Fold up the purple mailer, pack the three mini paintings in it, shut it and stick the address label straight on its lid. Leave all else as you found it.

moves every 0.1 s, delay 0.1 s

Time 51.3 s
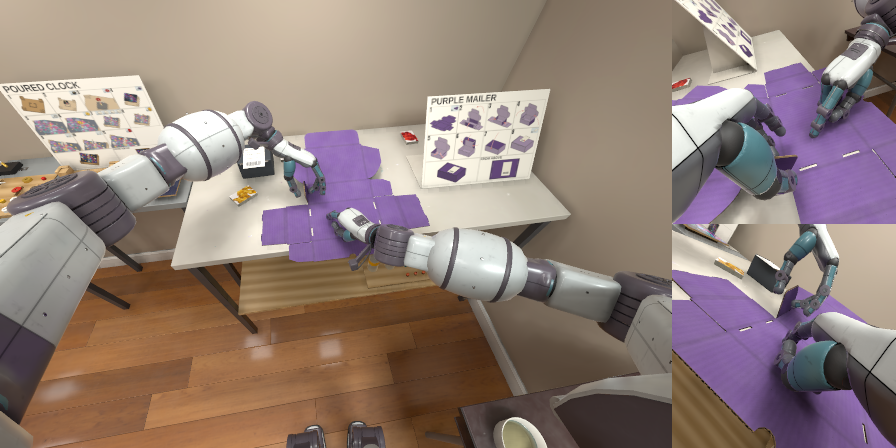C553 R507668367484595528456468584000t544596617i540636650m507550581e632608284 L475650396505594466401499483040t522464653i530387655m506421654e393583317 E496553

L500501501i500511500
Lt500497500i500505500m500502500
Lt500497500i500505500m500505500
Lt500497500i500505500
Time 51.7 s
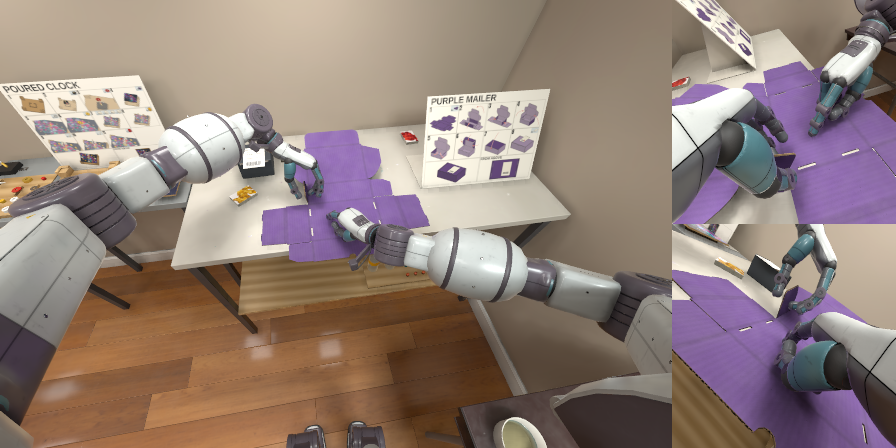C553 R507668367484595528456468584000t544596617i540636650m507550581e632608284 L475651395505594466402500483031t522462653i530399655m506423654e393583317 E496553

Lt500496500m500505500
Lt500496500i500505500m500505500
Lt500496500i500505500m500505500
Lt500496500i500505500m500505500
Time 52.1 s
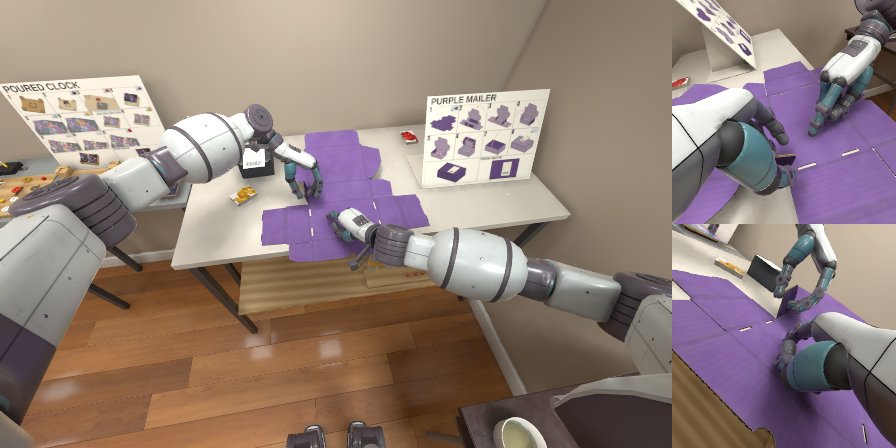C553 R507668367484595528456468584000t544596617i540636650m507550581e632608284 L475651395505594466402500483021t522458653i530404655m506429654e393583317 E496553

Ri498481504 Lt499496500i500505500m500505500
Lt499501500i500505500m500500499
Li500505500m500500499
Ri498480505 Lt500501499i500505500
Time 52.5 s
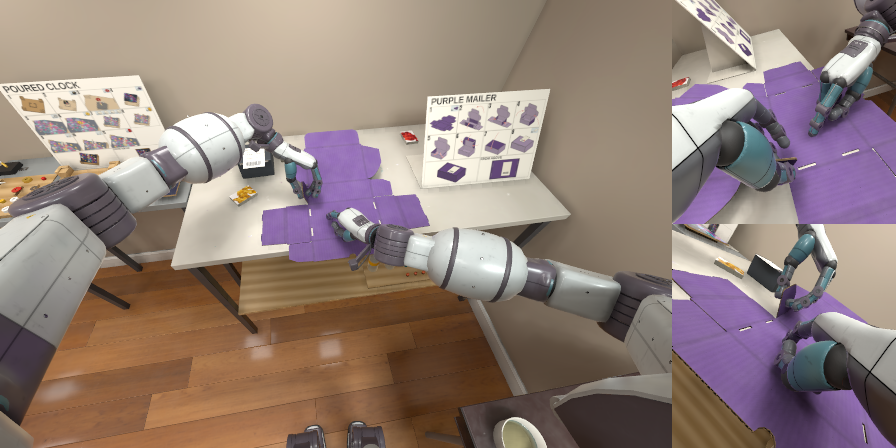C553 R507668367485595528456468584000t544596617i540636649m507550581e632608284 L475651395506594466401500483014t521456654i530410655m505432655e393583317 E496553

Ri497479505 Li500505500
Ri497478506 Li500505500
Li500505500
Ri497480506 Li500505500
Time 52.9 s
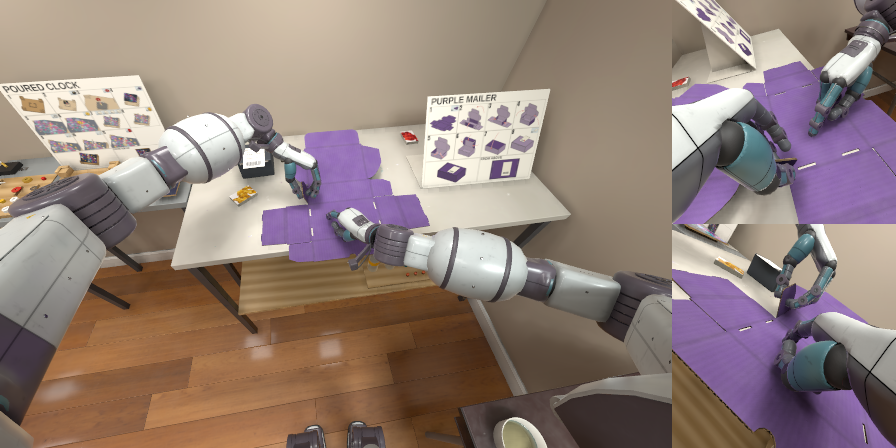C553 R507668367485595528456468584000t544596617i540636649m507550581e632608284 L475651395505594466401500483013t521457653i530416655m505432654e393583317 E496553

Ri497478506 Lt500501500i500506500
Ri497479506 Li500506500
Li500506500
Li500506500
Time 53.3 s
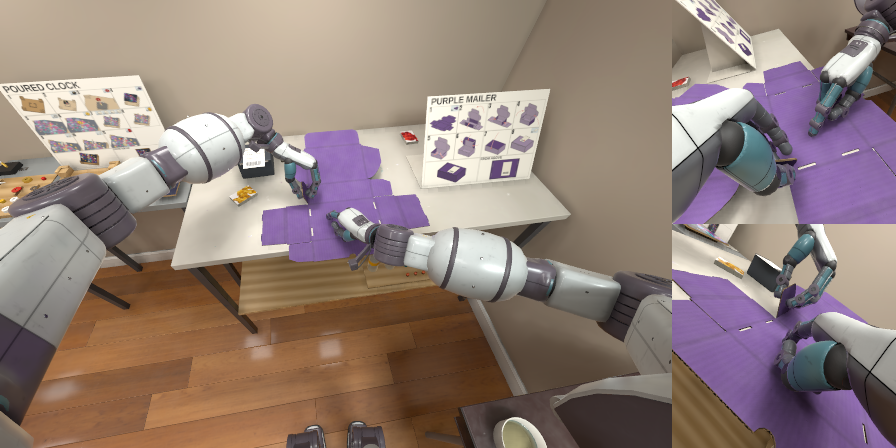C553 R507668367485595528456468584000t544596617i540636649m507550581e632608284 L475651395505594466402500483010t521458653i530423655m505432654e393583317 E496553

Li500506500
Li500506500
Li500506500
Lt500498500i500502499
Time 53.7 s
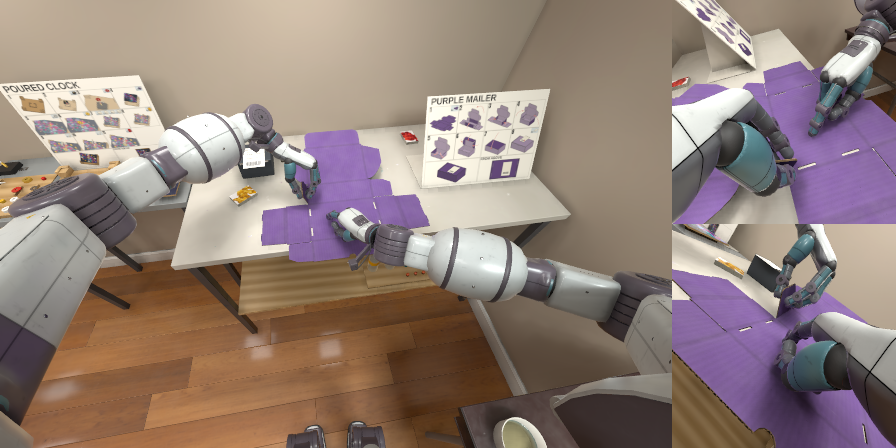C553 R507668367484595528456468584000t544596617i540636650m507550581e632608284 L475651395505594466402500483007t521458653i530430655m505432654e393583317 E496553

Lt501491498i500505498m500503499
Lt500498500i500502500m500502500
Lt500499500i500499500m500501500
Lt500494499i500503499m501503499
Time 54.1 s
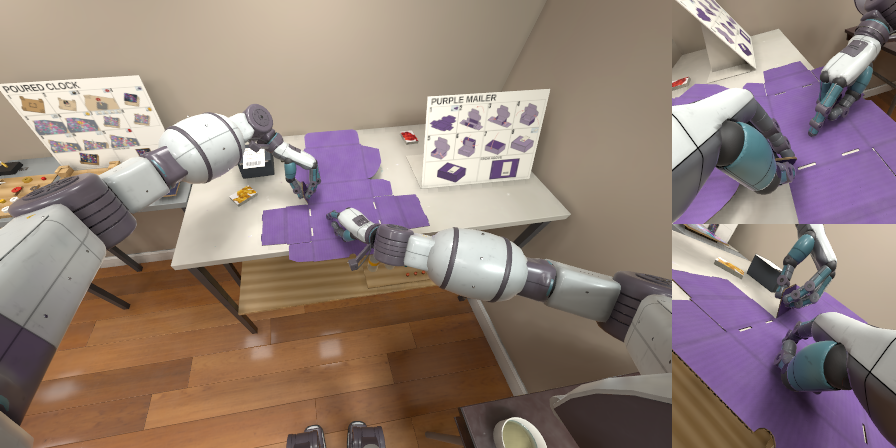C553 R507668367484595528456468584000t544596617i540636650m507550581e632608284 L475651395505594466402500483001t522455653i530435654m505432655e393583317 E496553

Ri498480506 Lt501487496i500507497m501505498
L501502499501499501500t502485495i500509497m501506497
L503503493506495501500t502485495i499509497m500508497
L504505486512491501500
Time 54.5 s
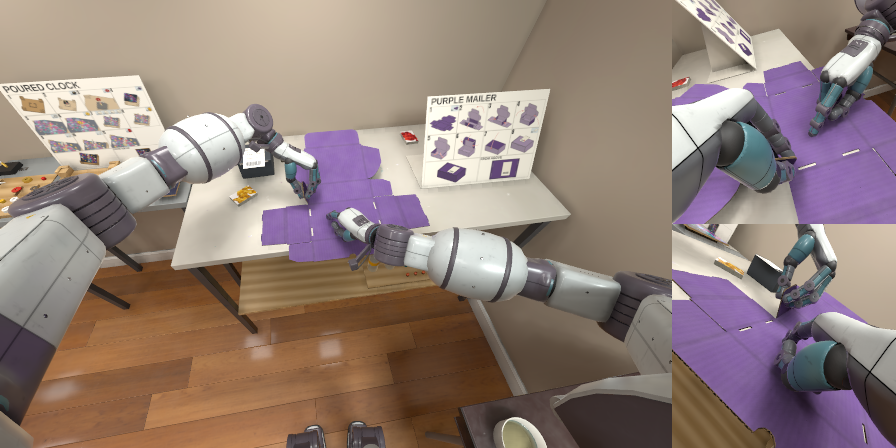C553 R507668367484595528456468584000t544596617i540636650m507550581e632608284 L475651395505594467402499482000t522454653i530436654m506432655e392583316 E496553

L503509482514489501500e459501473
L504512482514489501500
L505514485514489501500
L506514489515488501500
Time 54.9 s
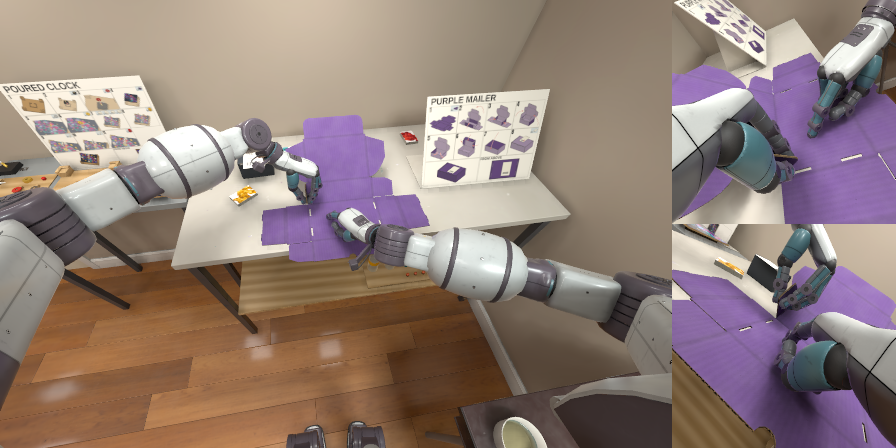C553 R507668367484595528456468584000t544596617i540637650m507550581e632608284 L477652391506598483404501471000t521454652i529437654m505432655e378583307 E496553

Ri497479505 L506515491515488501500
L506515493514489500500
L508515496512490500500
L508515499510490500500
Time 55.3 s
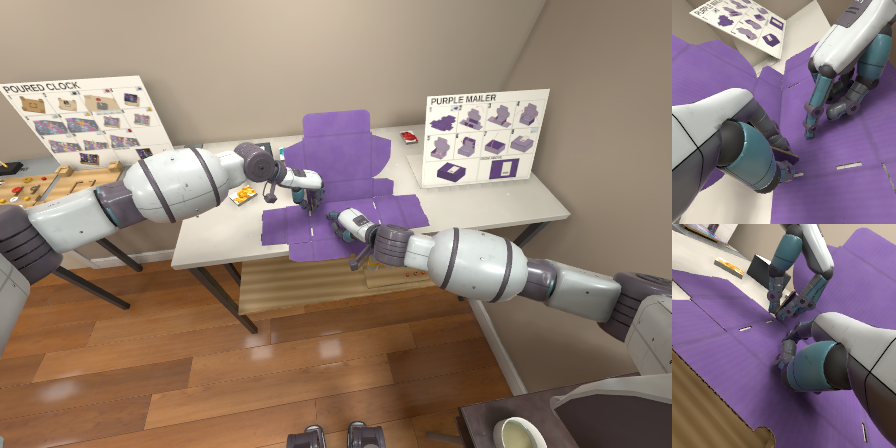C553 R507668367484595528456468584000t544596617i540637650m507550581e632608284 L480656387505600506410508456000t521453652i529437654m505433655e369584299 E496553

L506515501506491500500
L503516501503494499500t502487496i500510496e502512494
L500511502501497499500
L499511502t502486496i500510496m501504498
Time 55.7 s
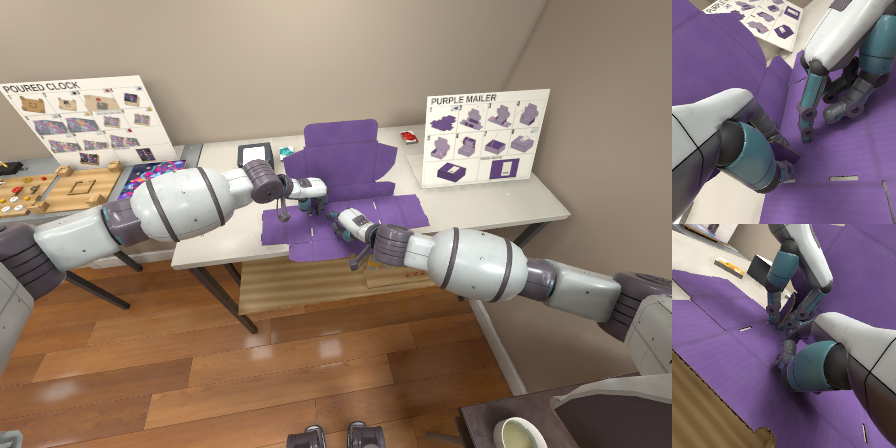C553 R507668367485595528456468584000t544596617i540636649m507550581e632608284 L483660386504598520417514446000t521453652i529435654m505435654e369589296 E496553

hold
hold
R503494487497501497500
R503480474i498479506
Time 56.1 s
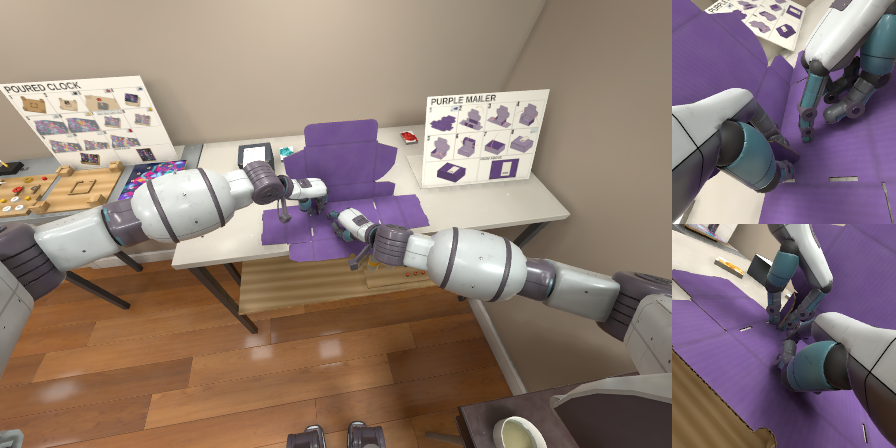C553 R507668367485595528456468584000t544596617i539635650m507550581e632608285 L483660386504598520418514445000t521453652i529435654m506434654e369589296 E496553

R502482460499501498500i499484503e511496489
R500492450500501499500i501503500e510503481
R499501443500502500500i502512497e508509474
R498503443501502500500i502515497e507510472
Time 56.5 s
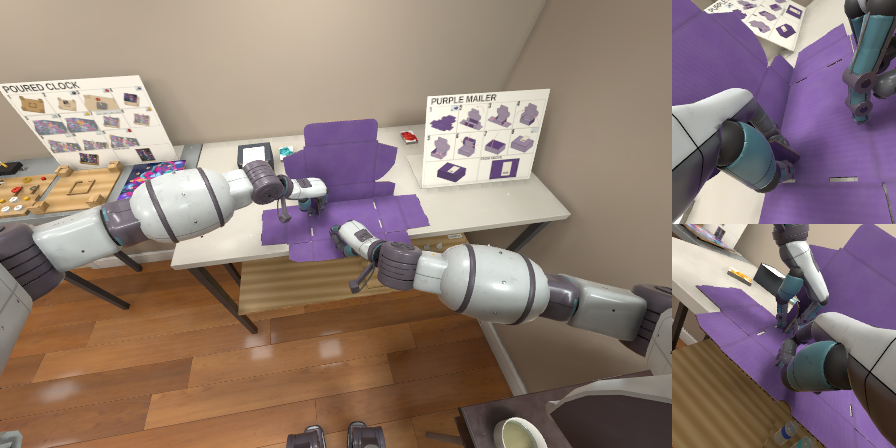C553 R508662351486595528457469585000t544596617i538616655m507550581e637608278 L483660386504598520418514445000t521453652i529435654m506434654e369589296 E496553

R498504444501501500500i501513496e506511471
R498508448502501501500i501510497e504514470
R495523462505502502500e498520469
R491540477508502504500e491525468
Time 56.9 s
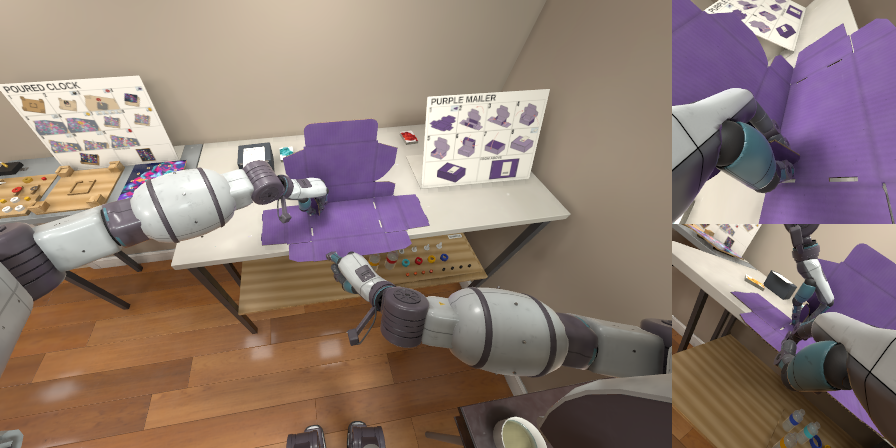C553 R507663327486594531460466585000t544596617i540633651m507550581e639613266 L483660386504598520418514445000t521453652i529435654m506434654e369589296 E496553

R488551491511501505500e486529469
R488553500511501505500e483528474
R490537512507500503500
R493516522
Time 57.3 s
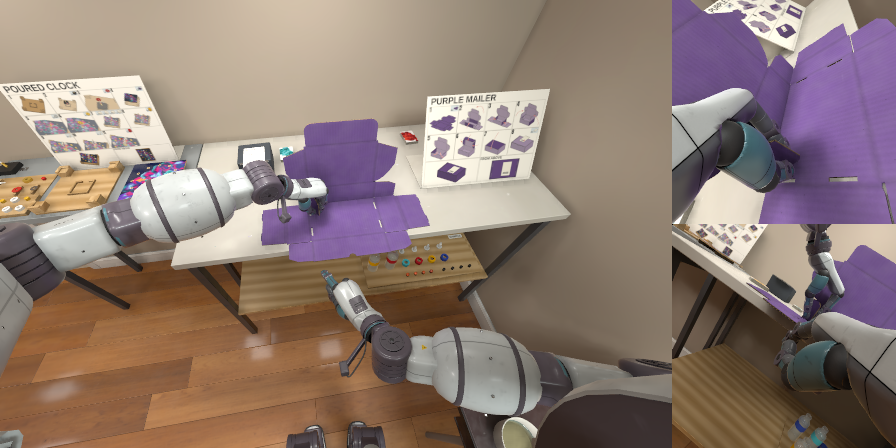C553 R502684322480587546464450579000t544596617i540636650m507550581e634624254 L483660386504598520418514445000t521453652i529435655m506434654e369589296 E496553

R496499525
R497486521
R499473512499499500500e506490515
R501464506499498500500e510485516
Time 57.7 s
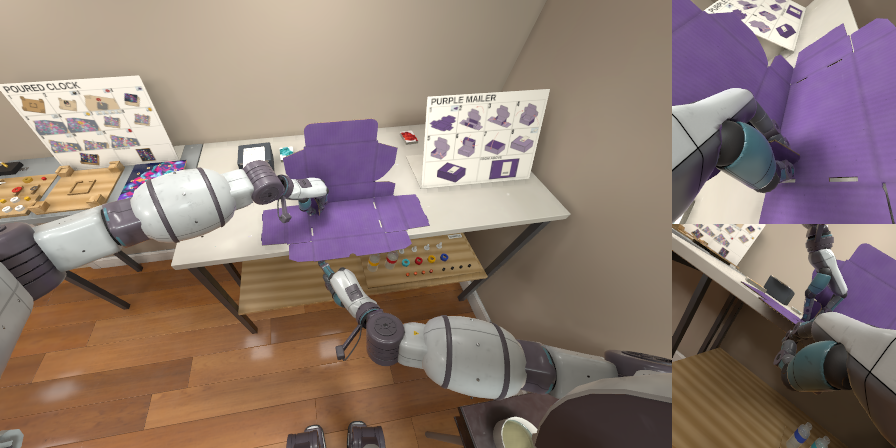C553 R500681331480586546464449578000t544596617i540636650m507550581e630626257 L483660386504598520418514445000t521453652i529435655m506434654e369589296 E496553

R501460509497497499500e510482520
R500460518496496498500e508480526
R498466529496496498500e504479531
R497475536496496499500i500504498e500480533
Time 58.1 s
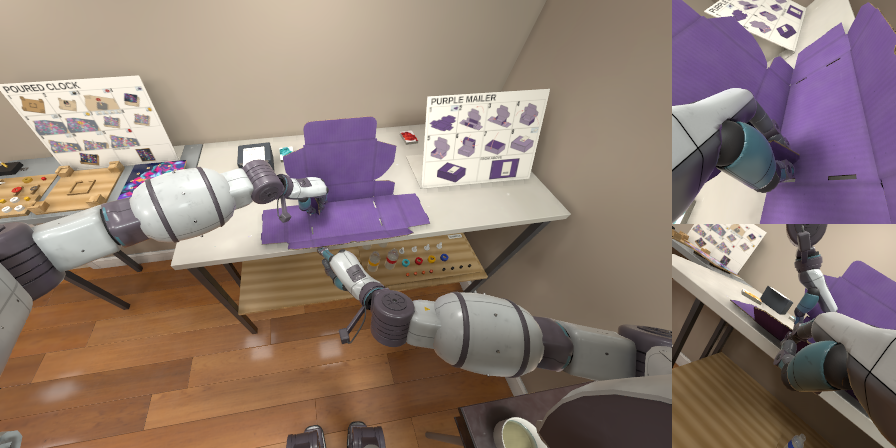C553 R500667334480588543460453578000t544596617i540632651m507550581e634619265 L483659386504598520418514445000t521452652i529435655m506434655e369589296 E496553

R497486541496496499500i500505498e497482533
R497497542496496498500i500507497e495485530
R497505537495497498500e492489525
R498509529495499498500i499510496e492493519
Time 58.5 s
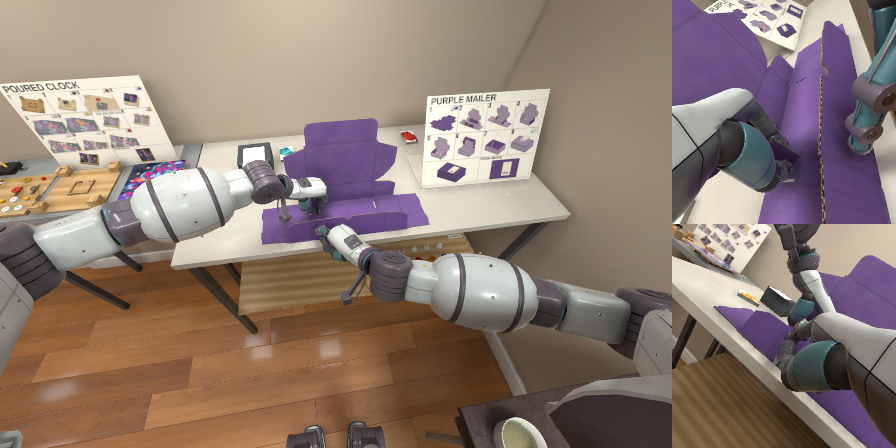C553 R499660351480591536453459578000t544596617i541630651m507550581e634611279 L483660387504598520418514445000t521452652i529434655m506433655e369589296 E496553

R499509516i499509496
R500506508
R501506505498501499500i498507498
hold
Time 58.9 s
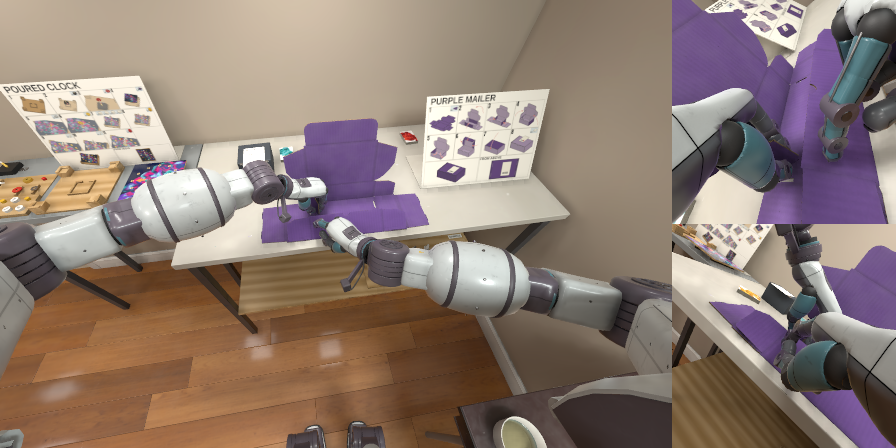C553 R498662356480592534452461578000t544596617i541635649m507550581e632610283 L483660387504598520418515445000t519451652i529434655m506433655e369589296 E496553

R500504506i497505499
Ri497507498 L500510499
hold
Ri497508497
hold
Ri497505498
Ri497503499
hold
Ri497502499
hold
Ri497502499
Ri497501500
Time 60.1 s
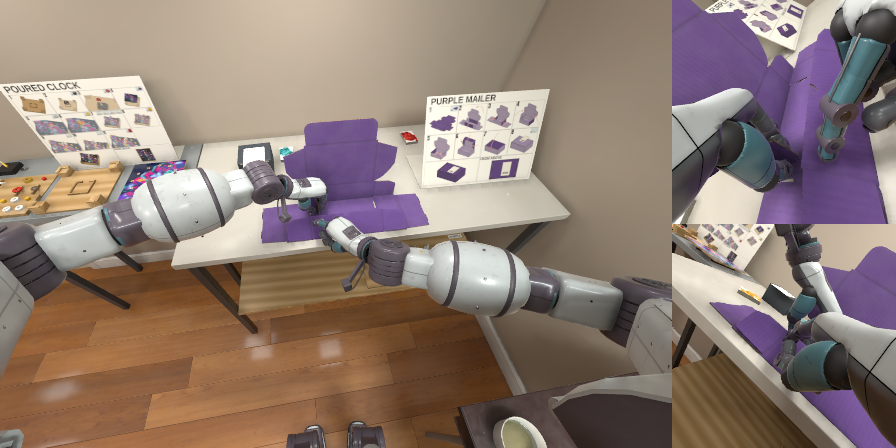C553 R498662356479592534451460578000t544596617i540638649m507550581e632609283 L483660387504598520418515445000t519451652i529434655m506433655e369589296 E496553

hold
Ri497500500
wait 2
Ri496499500
hold
Ri496499501
hold
Ri497498501
R502504502
R505495489496501497500
R508487474495500497500
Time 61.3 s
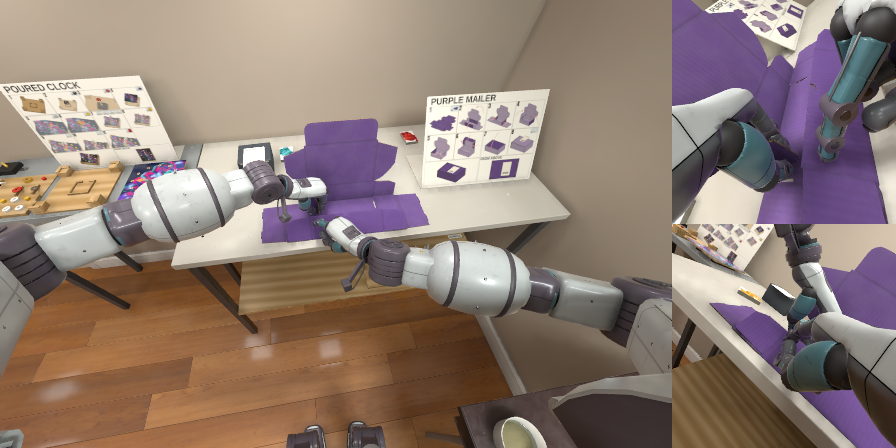C553 R498662355479592534451460578000t544596617i540638649m507550581e632609283 L483660387504598520418515445000t519451652i529434655m506433655e369589296 E496553

R513489466495498497500i498497501e517486492
R520498466496498497500i499498501e522483488
R533503477496498498500i501499500
R545505489496497498500i503501500
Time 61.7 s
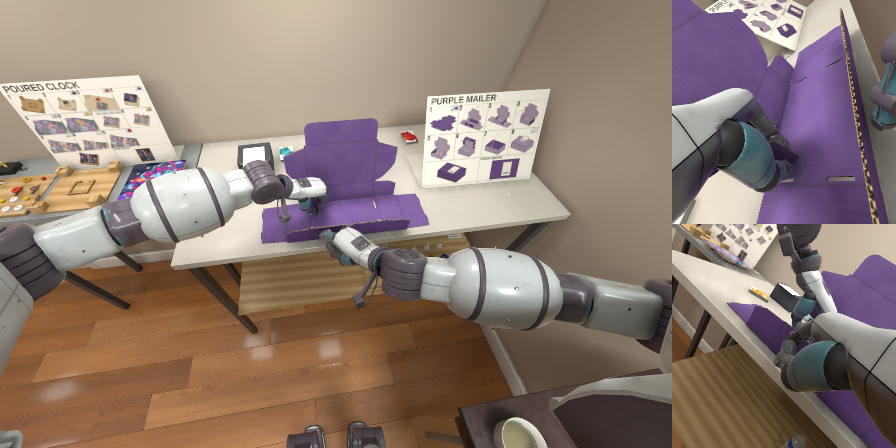C553 R504658342482594529448466578000t544596617i537635650m507550581e639604279 L483660387504598520418515445000t520451652i529434655m506433655e369589296 E496553

R553505495496497498500
R550505496496497498500
R531504497
R511502500
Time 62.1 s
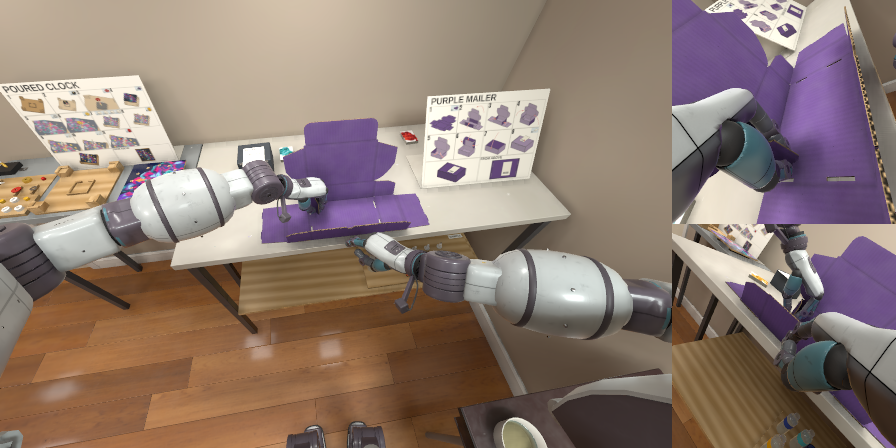C553 R526660338484596524443472577000t544596617i540636650m507550581e654588268 L483660387504598520418515445000t520451652i529434655m506433655e369589296 E496553

hold
hold
hold
hold
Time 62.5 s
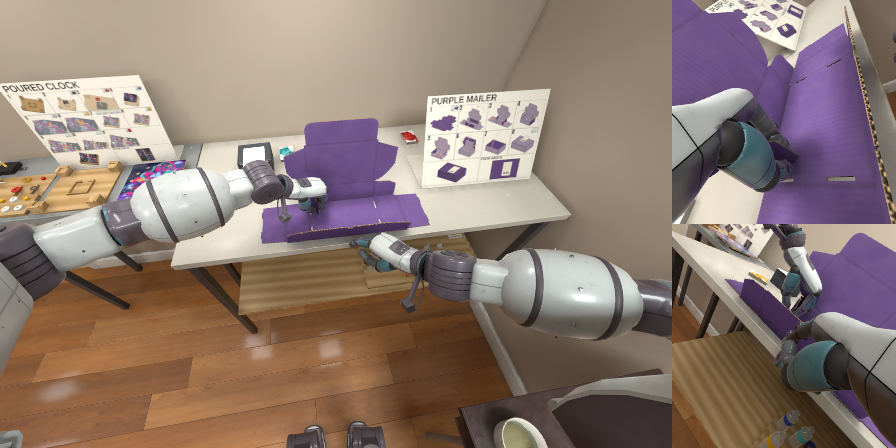C553 R527660337484596523443472577000t544596617i540636650m507550581e656586266 L483660386504598520418515445000t520451652i529434655m506433655e369589296 E496553

R500502501
hold
hold
hold
R505482508497497497500e504479511 L500508499
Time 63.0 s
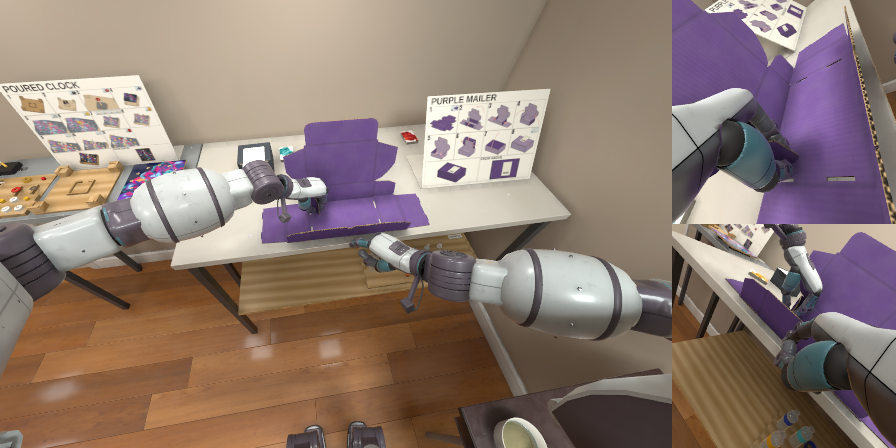C553 R527660337484596523443472578000t544596617i540636650m507550581e655586266 L483660386504598520418515445000t520451652i529434655m506433655e369589296 E496553

R510462516494494494500 L500506499
R511451521492493493500
R511456521491493493500
R513465530492492493500
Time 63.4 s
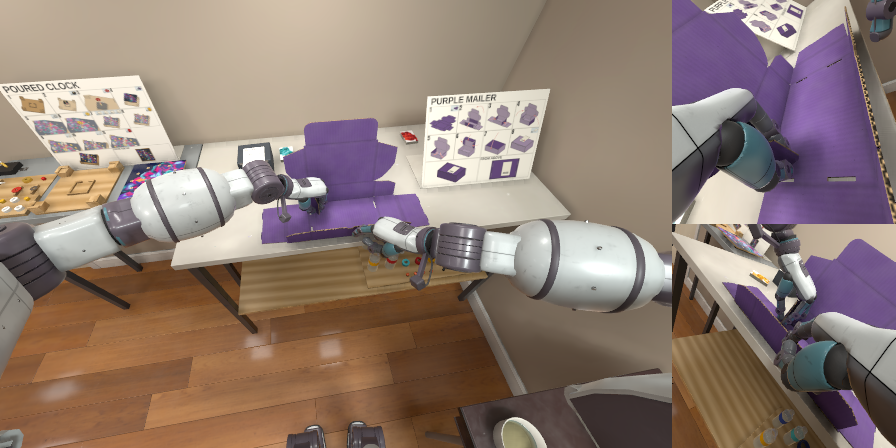C553 R529650341489598517438479576000t544596617i540636650m507550581e657575272 L483660386504598520418514445000t520452652i529434655m506433655e369589296 E496553

R516477539491492493500
R517487546491492493500
R517493550492492493500
R517497550492493493500e483491532
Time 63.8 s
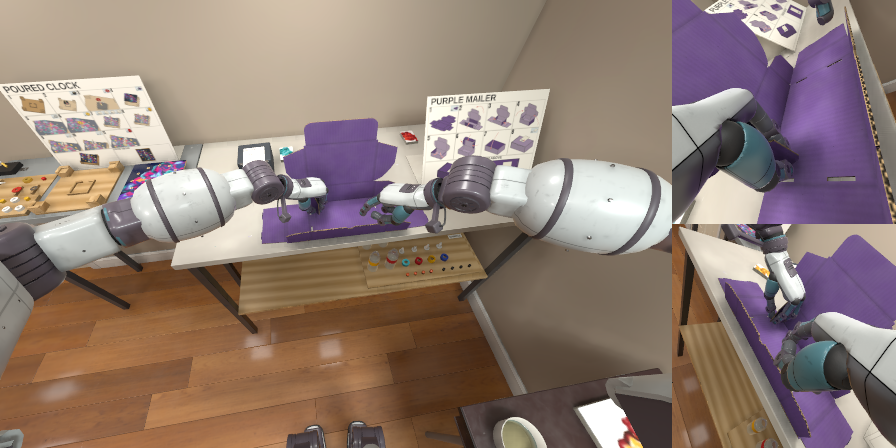C553 R537637357499600504427497569000t544596617i540636650m507550581e655565282 L483660387504598520418515445000t520452652i529434655m506433655e369589296 E496553

R516500549492493493500
R513509542494494494500
R509522532496496495500
R506536519
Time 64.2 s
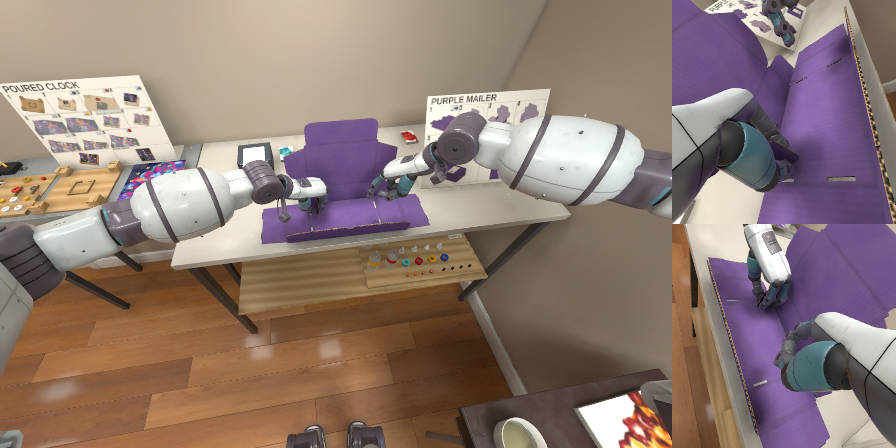C553 R544637376509599493421511560000t544596617i540636650m507550581e648563295 L483660386504598520418515445000t520452652i529434655m506433655e369589296 E496553

R503545510
R502543505e493515504
R500536503e494511503
R500528501
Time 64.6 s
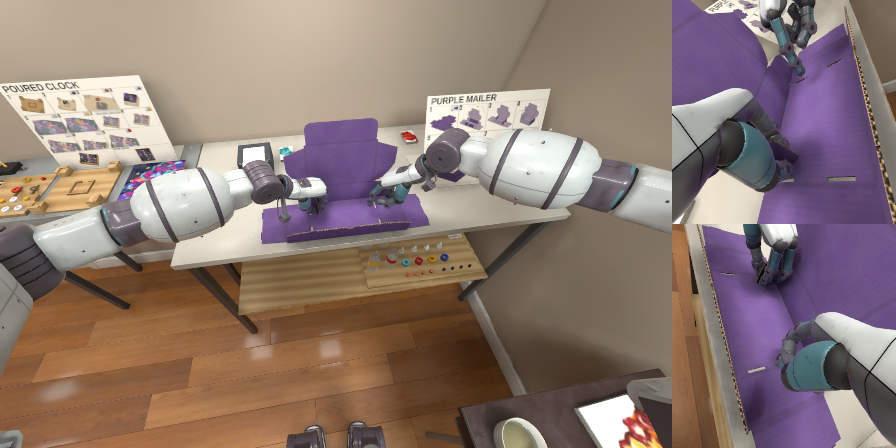C553 R546653382511599491421514559000t544596617i540636650m507550581e643570299 L483660386504598520418514445000t520452652i529434655m506433655e369589295 E496553

R500522499 L500506499
R502516493 L500506495
R502515488498501498500 L502506492
R502513486 L503505490499501500500
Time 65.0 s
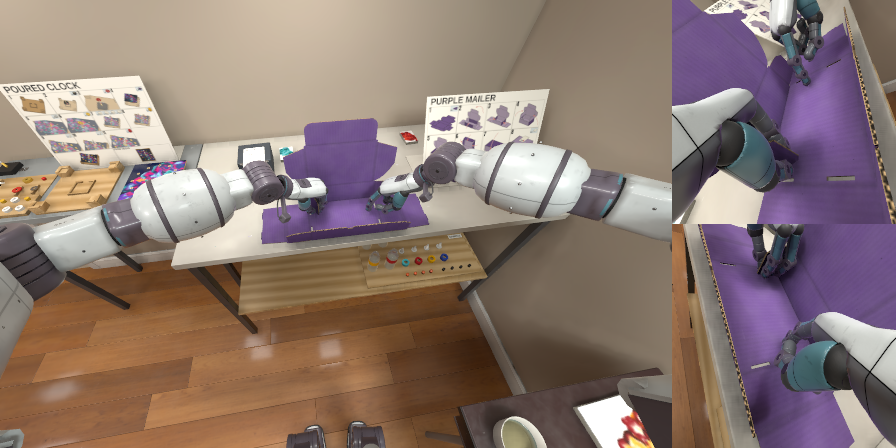C553 R546659383509599493420511559000t544596617i540636650m507550581e643572298 L483660387504598520418515445000t520452652i529434655m506433655e369589296 E496553

R501511485 L503505490
R501510484497500495500i503494502 L503505489
R501509483 L503505488499502500500
R502509483i504491503 L503505488
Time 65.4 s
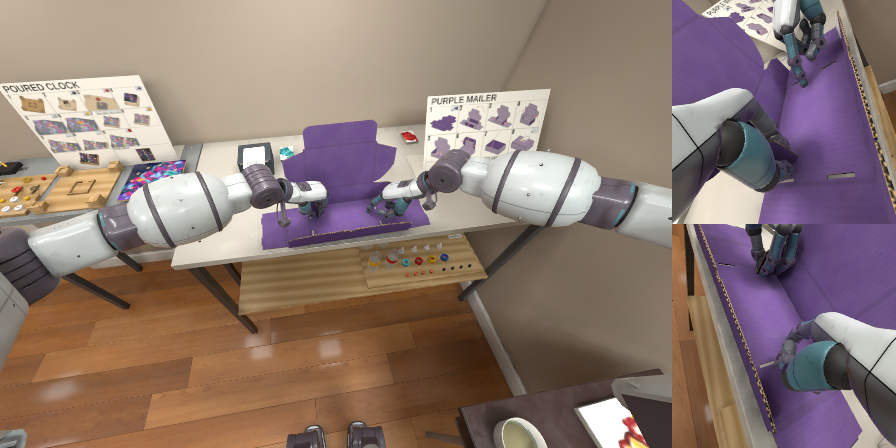C553 R547661377507600494422509562000t544596617i536643647m507550581e646572294 L483660382504598520418514445000t519452652i529434655m506433655e368590294 E496553

R501509483496499495500i505490504 L504505489
R501509483i505486505 L503505490500501500500
R502509483496499495500i505485506 L503505489
R502509483i505484506 L504505489500502500500
